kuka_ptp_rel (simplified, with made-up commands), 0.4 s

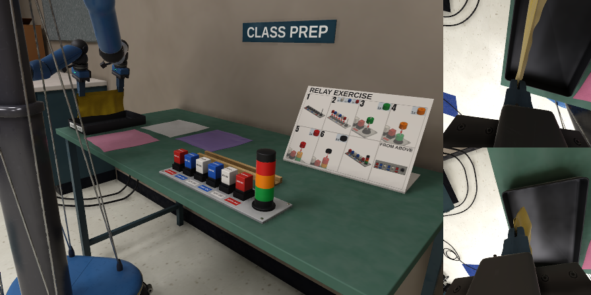R joints -16 37 62 7 -88 56, 655 -28 175, 14 16 -98, -64 -74 -21, 2. L joints -21 11 101 -12 -108 -24, 498 105 175, 14 16 -98, -63 -74 -21, 2. Torso joints 830. Base. Camera -1052 -744 436, 94 9 -31, 10 -99 1

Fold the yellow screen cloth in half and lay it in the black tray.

R: PTP_REL {A1 -0.44, A2 1.19, A3 -5.67, A4 2.33, A5 7.82, A6 -0.46}
R: GRIP(1.2)
L: PTP_REL {A1 0.83, A2 -0.64, A3 -2.98, A4 -3.49, A5 5.58, A6 -0.83}
L: GRIP(0.5)
SET_base({forward -0.3, left -0.3, turn_left 0.00})
